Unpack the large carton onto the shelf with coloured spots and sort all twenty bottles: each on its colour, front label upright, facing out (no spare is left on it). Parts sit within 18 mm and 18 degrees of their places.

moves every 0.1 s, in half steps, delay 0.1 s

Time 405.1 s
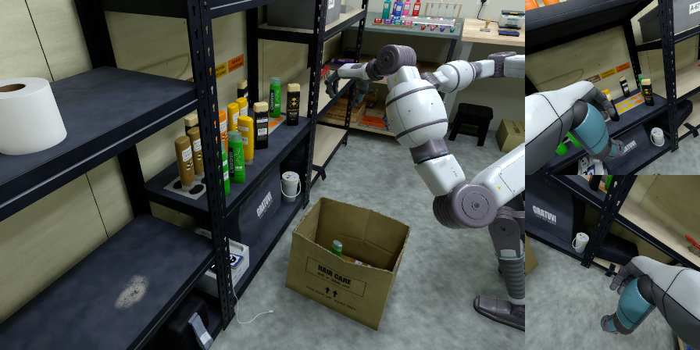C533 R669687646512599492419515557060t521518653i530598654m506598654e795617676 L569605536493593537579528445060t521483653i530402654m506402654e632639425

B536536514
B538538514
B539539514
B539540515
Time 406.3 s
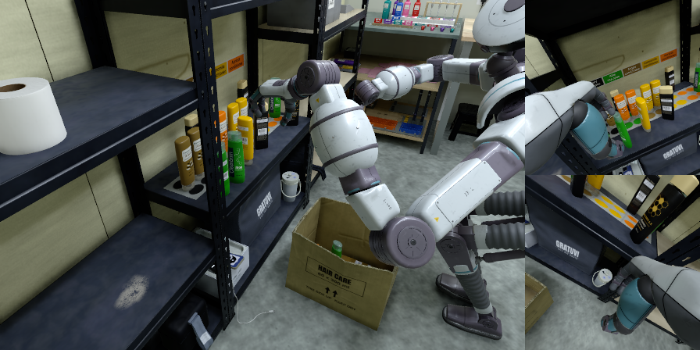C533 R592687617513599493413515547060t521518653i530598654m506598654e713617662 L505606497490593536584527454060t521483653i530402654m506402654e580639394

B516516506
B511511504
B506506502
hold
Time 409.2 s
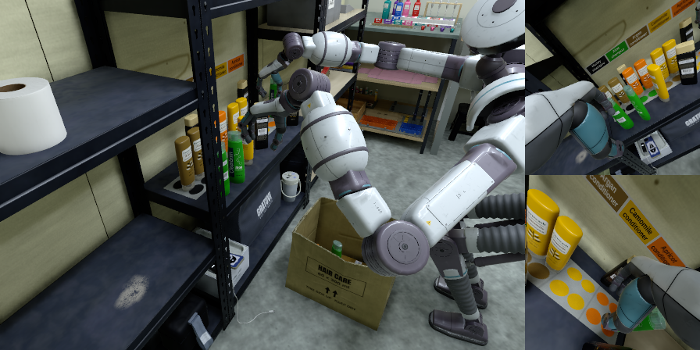C533 R507636638510598516407504536052t521522653i530594655m506595654e639595637 L499621485486599507587515454060t521483653i530402654m506402654e572635384

R432452547518492514500e462478471
R415472551518496514500e452486455
R405484555518498514500e433490439
R407494549516500513500e430496429
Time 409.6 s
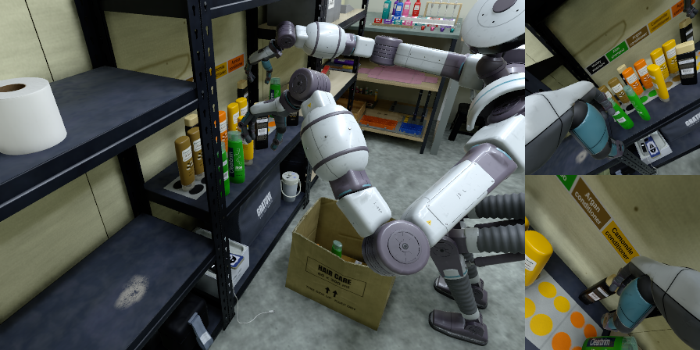C533 R493623648500596528405492530052t521521653i530594655m506595654e631589630 L499621485486599507587515454060t521483653i530402654m506402654e572635384

R419502541514502513500e438498428
R441504531511502511500
R460504522508502508500
R475504513
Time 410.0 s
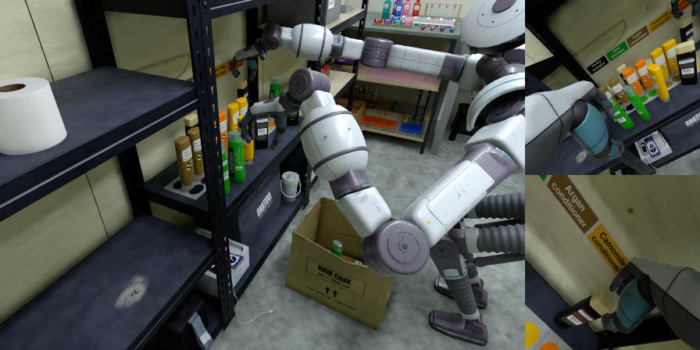C533 R476623657494593536406482530052t521521653i530594655m506595654e617587615 L499621485486599507587515454060t521483653i530402654m506402654e572635384

R483504508503500503500
R492504503503500503500
hold
R499502502
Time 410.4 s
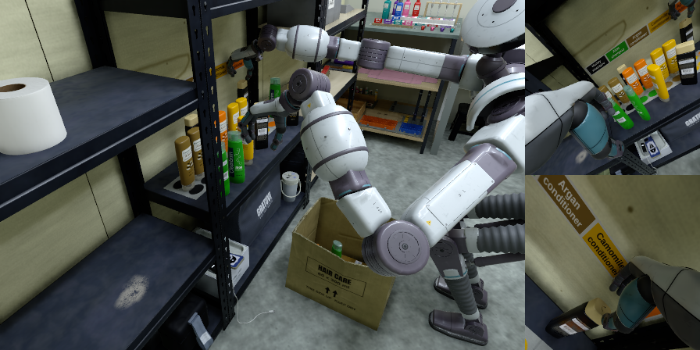C533 R472623659492592538407480530052t521521653i530594655m506594654e613587610 L499621485486599507587515454060t521483653i530402654m506402654e572635384

Rm500501500
hold
R500502500
R502508501500508500500
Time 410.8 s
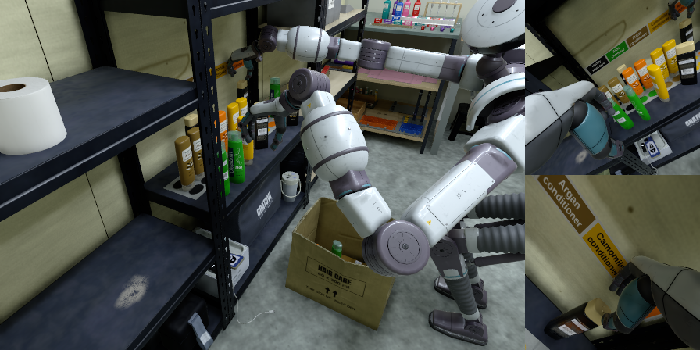C533 R472623659491592539407479530052t521521653i530594655m506594654e613587610 L499621485486599507587515454060t521483653i530402654m506402654e572635384

R504514500500514500500m499502500
R503528499
R500538500500504500500
R501542503m500499500
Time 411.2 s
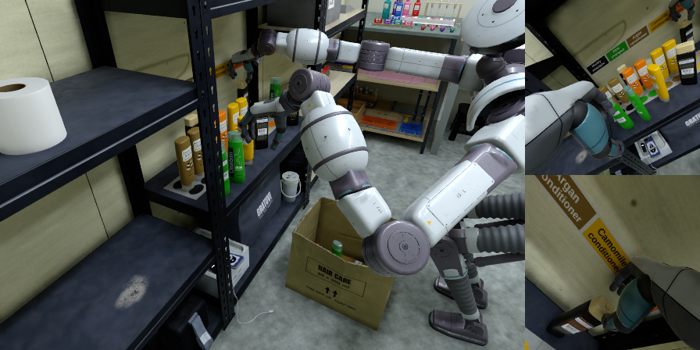C533 R473627659494592539409478536053t521521653i530594655m505596654e613589610 L499621485486599507587515454060t521483653i530402654m506402654e572635384

R500538500t500502500i500498500
R500530500t500505500i500495500m501495500
R501522498t500506500i500494500m501494500
R500512500t500499500i500492500m500491500
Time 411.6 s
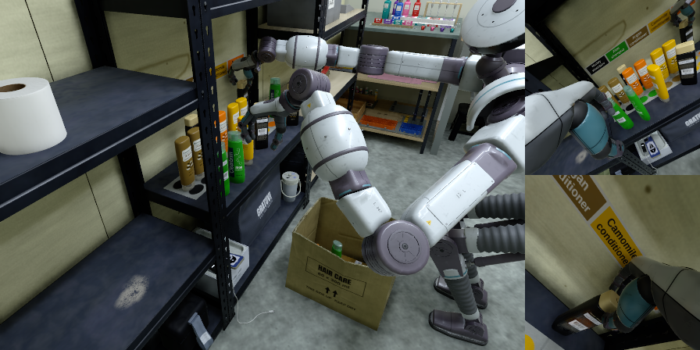C533 R473634659494592539409478536047t521524653i530591655m506593654e613593610 L499621485486599507587515454060t521483653i530402654m506402654e572635384

Ri500491500m500490500
Ri500495500m500495500
Ri500495500m500495500
Rt500506500i500498500m500499500
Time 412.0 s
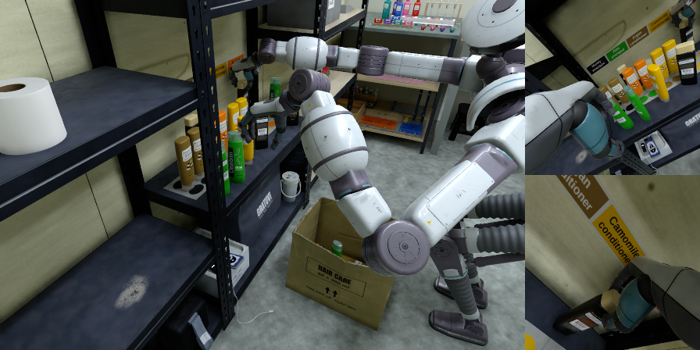C533 R473635659494592539409478536040t521522653i530583655m506583654e613594610 L499621485486599507587515454060t521483653i530402654m506402654e572635384

Rt501517498i500491498m500496499
Rt502529494i500484495m500493497
R500498500t503534490i500479493m500489496
R501488498i499479492
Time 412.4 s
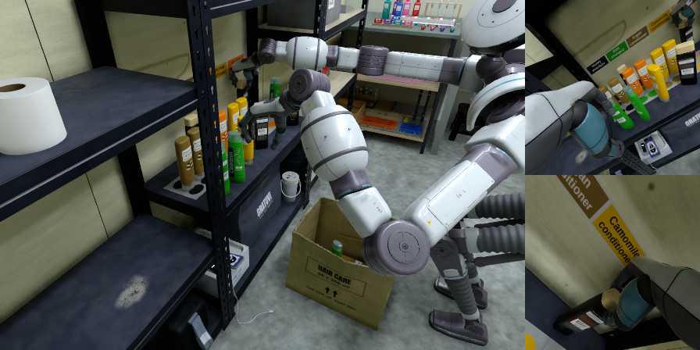C533 R473635659494592539409479536032t521528653i530580654m506582654e613594610 L499621485486599507587515454060t521483653i530402654m506402654e572635384

R502478496500498500500t503534490i499477492m501486496
R507474490501494498500m501487496
R513480484501490498500t503532491i500479493m501488496
R523486473499482497500t502530492i500482494m500490496e541496552
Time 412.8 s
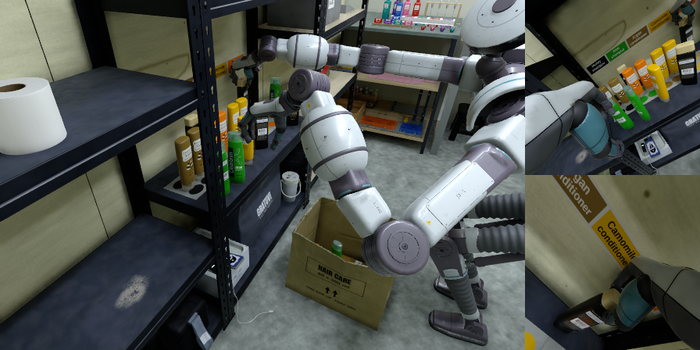C533 R473632658494592539408479533031t522528653i530579654m506580654e614592611 L499621485486599507587515454060t521483653i530402654m506402654e572635384

R531490463500476496500t502526493i500485495m500491497
R540492452500468496500t501523494i500487496m500492497
R549494442500460496500t501520495i499488496m501493497
R557496433497452497500t501519496i499489497m501494498e578516572
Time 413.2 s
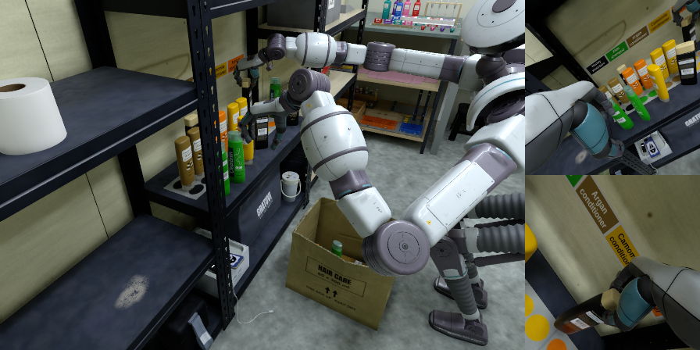C533 R480631650488592539403481515031t522528653i530579654m505580654e624593623 L499621485486599507587515454060t521483653i530402654m506402654e572635384

R560496426497446497500e575512565
R562494426494446498500t501522495i500487496m500493497e570514556
R561494428494446499500e563516546
R563496429494446499500e559520540
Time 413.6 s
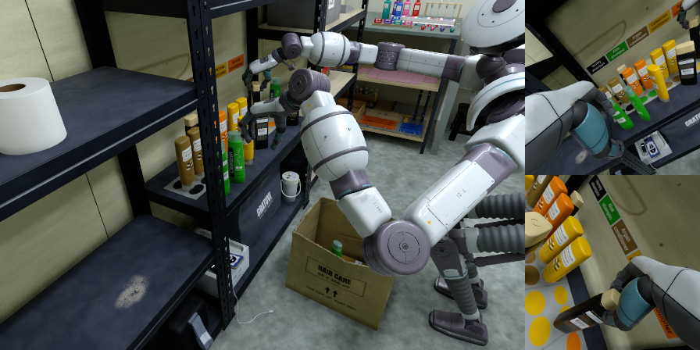C533 R492630635477592531404483479032t522527653i530579654m506580654e639596637 L499621485486599507587515454060t521483653i530402654m506402654e572635384

R568496429494446499500t501523495e557520535
R581496422496444500500t501524494i499486495m500492497e559524534
R590496417497442501500e558524532
R582500424498446499500e547526522
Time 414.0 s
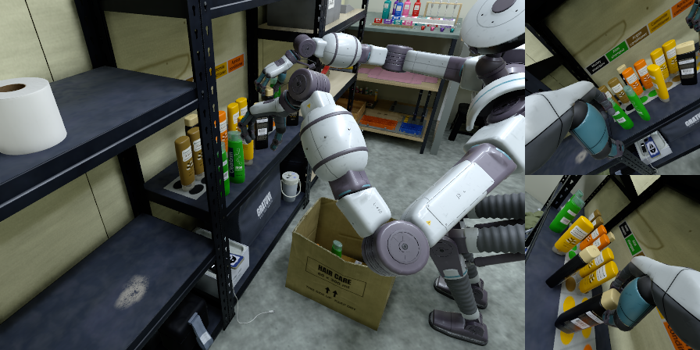C533 R506630619466592519419482445032t522527653i530579654m505580654e652601645 L499621485486599507587515454060t521483653i530402654m506402654e572635384

R566508437498456499500e531526513
R542512457498470499500t501525494i500485496e517520505
R524510475498480499500t501526493e508512501
R511504489
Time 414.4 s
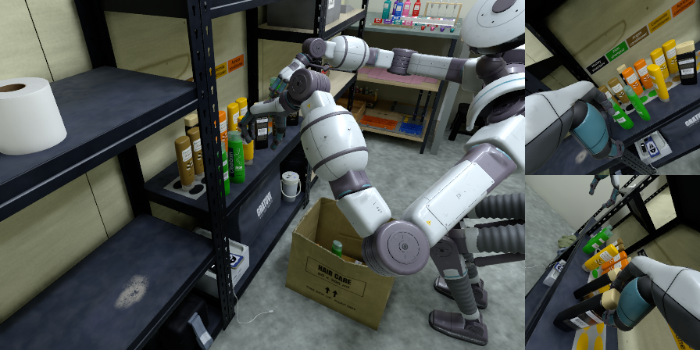C533 R518632607461592509437481425032t522527653i529579654m505580654e660606649 L499621485486599507587515454060t521483653i530402654m506402654e572635384

R504500495499496497500i500485495
R501498498t501524494
hold
hold
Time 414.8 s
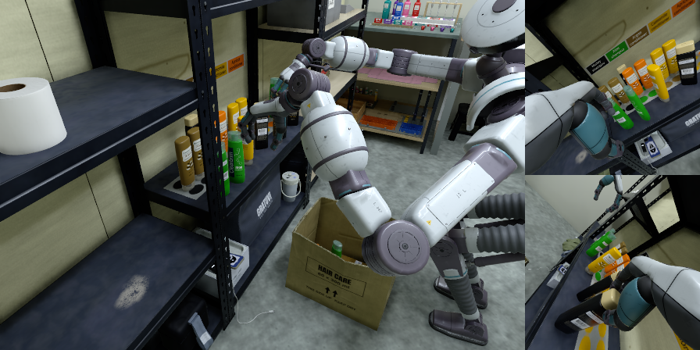C533 R519633606462592508439482423031t522527653i530579654m505580654e660606649 L499621485486599507587515454060t521483653i530402654m506402654e572635384

R503502497498500499500
R505508493496498498500t501523495i500486496
R505512493
R502510496
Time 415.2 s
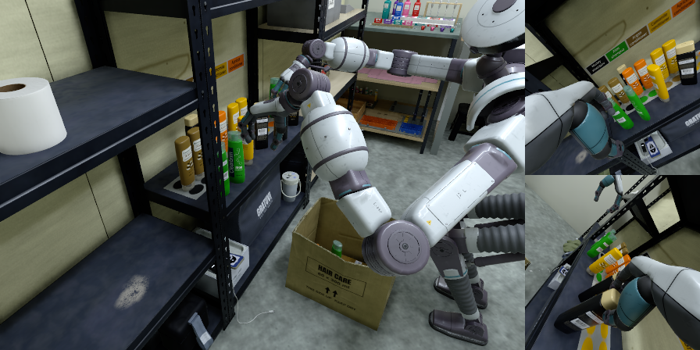C533 R520634606463593506440481423032t522527653i530579654m505580654e661607649 L499621485486599507587515454060t521483653i530402654m506402654e572635384

R500508500i499487496m501493498
R500506500t500517496i499490497m501495498
R500506500t500506499i500497499m500498499
Rt501500500i501500500m499500500
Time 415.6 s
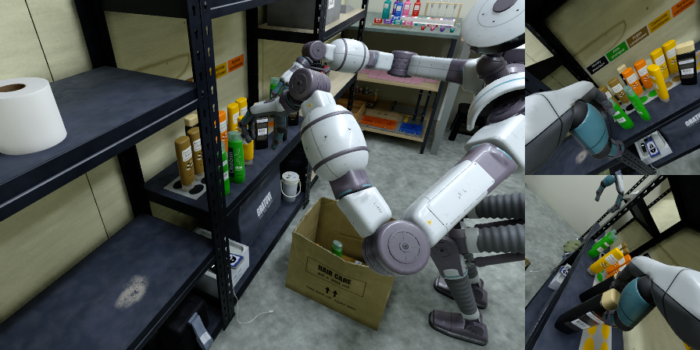C533 R520635605463593506440481423032t521527653i530579654m506581654e661608649 L499621485486599507587516454060t521483653i530402654m506402654e572635384

R500506500500500500500t501499500i501501500
Ri500501500m500501500
Rt501500500i500501500
Rt501498500i500503500m500503500
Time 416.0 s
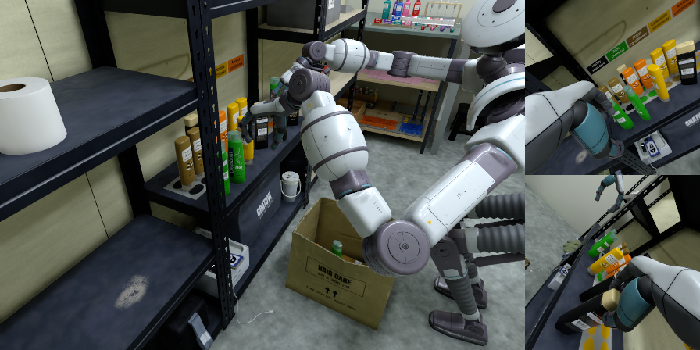C533 R520636605462592506440481423036t520525653i530580655m505582654e661608649 L499621485486599507587515454060t521483653i530402654m506402654e572635384

Rt501496500i500508500m500508500
Rt501497500i500508500
Rt501499500m501505500
R500498500i500503500
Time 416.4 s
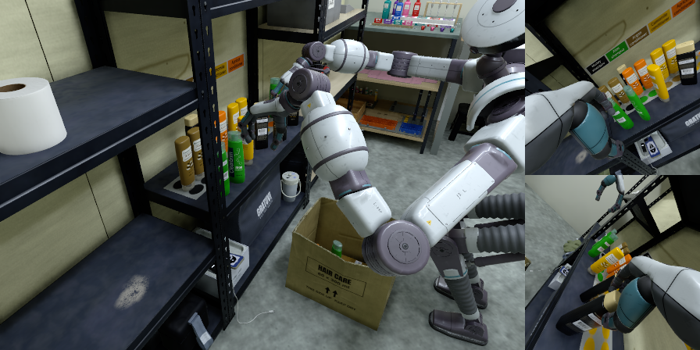C533 R520636605463593506440481423047t521521653i530588655m505589654e661608649 L499621485486599507587515454060t521483653i530402654m506402654e572635384

R500484500t500498500i500504500m500503500
R500466500t500498500
R501456498t500499500m500502500
R504464495500502500500m500501500
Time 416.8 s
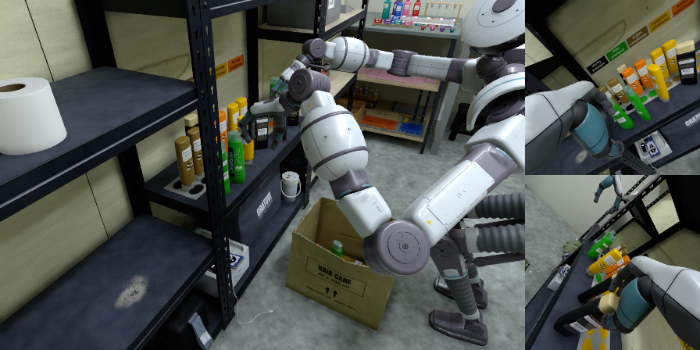C533 R520632605462593506440480423052t521520653i530592655m505592654e660607649 L499621485486599507587515454060t521483653i530402654m506402654e572635384

R514488487502506496500
R527512479501512492500t500499500i499502500m500502500e513482510
R534530471502516490500t500499500
R539540465500520489500i500503500m500503500
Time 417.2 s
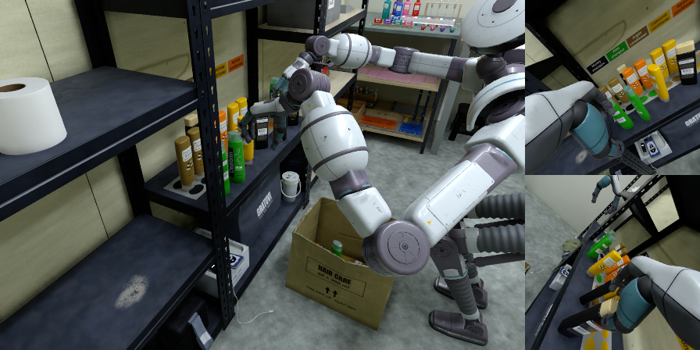C533 R523631602466594509435483426053t521519653i530593655m506593654e662604650 L499621485486599507587515454060t521483653i530402654m506402654e572635384

R551560452500524485500
R562578442501530483500i500502500m500502500
R565590434499534482500
R563594434497536481500e505522498
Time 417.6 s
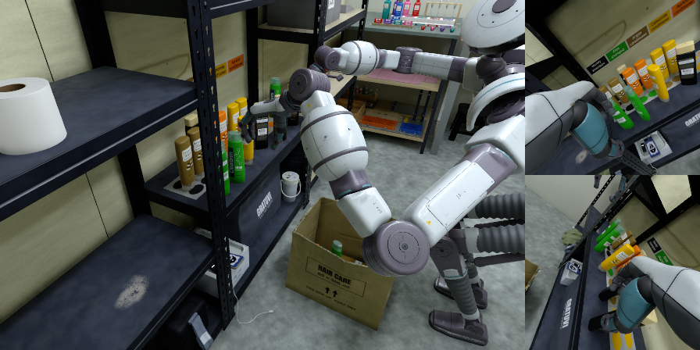C533 R535644592478596515421491440056t521519653i530596655m506596654e666605652 L499621485486599507587515454060t521483653i530402654m506402654e572635384

R558596431496536483500e494530493
R551600431496536485500e488542488
R545604430494536489500t500501500e482556481
R536604431493538491500e478564475
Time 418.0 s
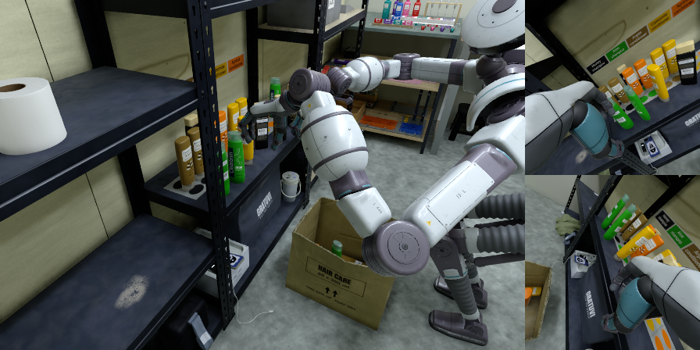C533 R547665578493599516407500463057t521519653i530596655m506596654e666611651 L499621485486599507587515454060t521483653i530402654m506402654e572636384

R527608427492538494500e473574467
R518610427492538499500e472582460
R511612429495536502500e472590453
R508614430495534507500e475596448
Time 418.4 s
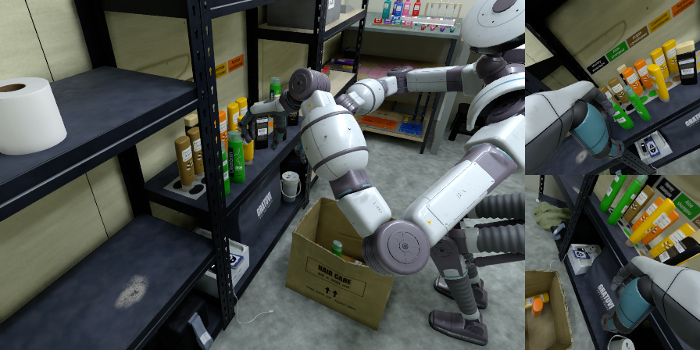C533 R553687563500599511401501489056t521520653i530596655m506596654e661626644 L499621485486599507587515454060t521483653i530402654m506402654e572635384

R507614429496534509500e481600442
R508614430495534511500e488604436
R512614431494532513500e501604433
R518616434494532515500e510604430
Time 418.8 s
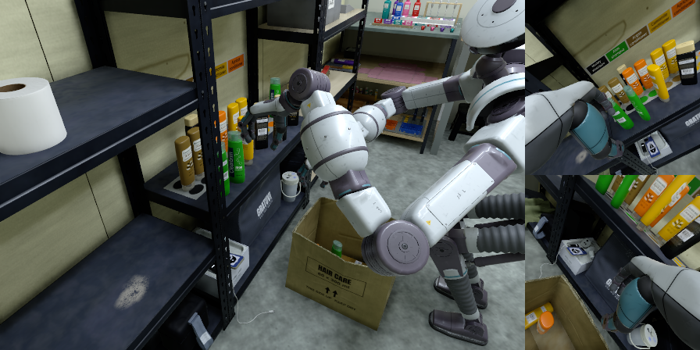C533 R554710549496600507401495514056t521520653i530596655m506596654e657646632 L499621485486599507587515454060t521483653i530402654m506402654e572635384

R523616436495530517500e520602428
R527620438495528517500e525600426
R524622443493528517500e530594424
R520622448493526517500e531586422
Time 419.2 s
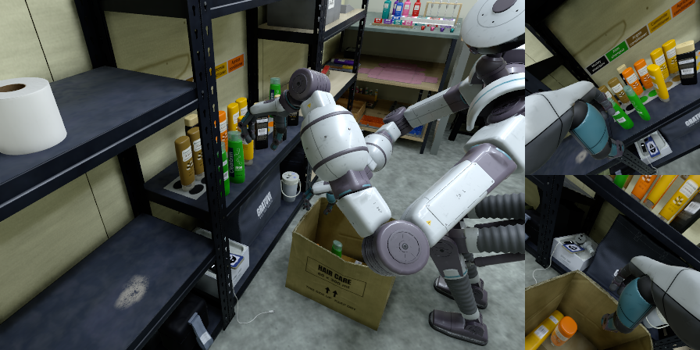C533 R559734535487599504407486535056t522520653i530596655m506597654e660667618 L499621485486599507587515454060t521483653i530402654m506402654e572635384

R513618455493524517500e530574426
R504612465492520514500e524562430
R492602479493516512500e517548440
R486590487493512510500e509538447
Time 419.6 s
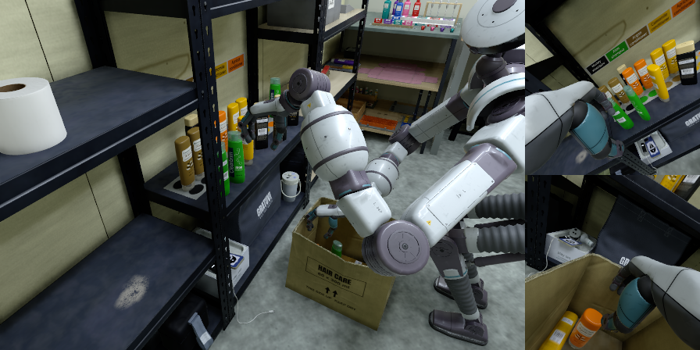C533 R560758527477597501416480550056t522520653i530596655m506597654e666683602 L499621485486599507587515454060t521483653i530402654m506402654e572635384

R485566494494508508500e505524463
R487540499496506505500
R493518501
hold
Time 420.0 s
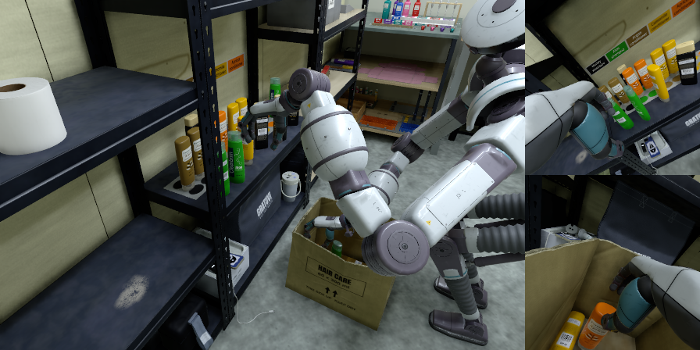C533 R558770525472596499420478556056t522520653i530596655m506597654e667689594 L499621485486599507587515454060t521483653i530402654m506402654e572635384

hold
hold
R498522499
R498544499498502499500
R500552500e499510478
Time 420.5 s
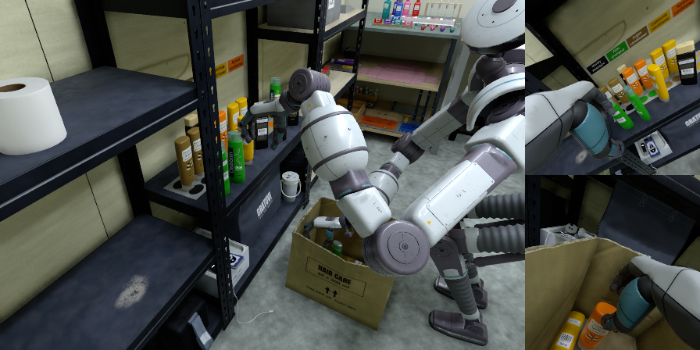C533 R557771525472596499420478556056t522520653i530596655m506596654e667689593 L499621485486599507587515454060t521483653i530402654m506402654e572635384

R500544500t500502500i500498500m500498500e496506483
R500536500t500505500i500495500m500495500e497506486
R503528499t500507499m500498499e501506487
R500514500t501518497i500489498m500495499e501504494
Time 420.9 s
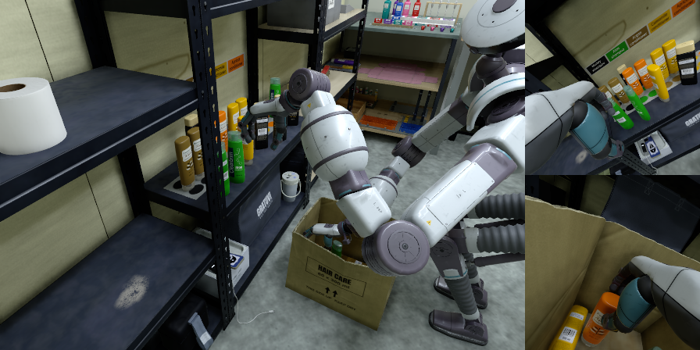C533 R557781525473596499421478557052t522522653i530594655m506594654e667691589 L499621485486599507587515454060t521483653i530402654m506402654e572635384

Rt500499500i500499500m500499500e499502497
Ri500498500m500496501
Ri500502501m500494501
Rt500499500i501500500m500498500
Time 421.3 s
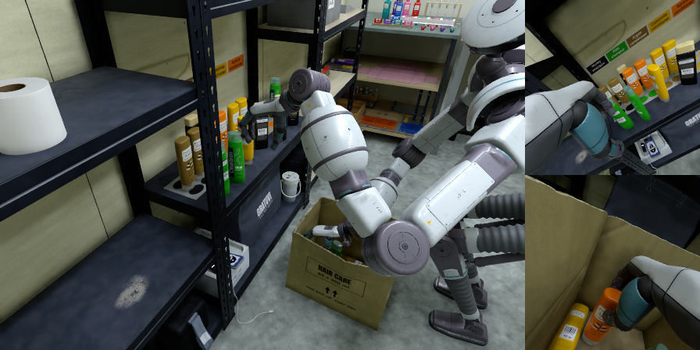C533 R557783525473596498421478557043t522526653i530589654m506591654e667692588 L499621485486599507587515454060t521483653i530402654m506402654e572635384

Rt501516498i500491499m500497499
Rt502530493i500482495m500494497
Rt500498500i500499500m500497500
Rt500503500i500497500m500499501
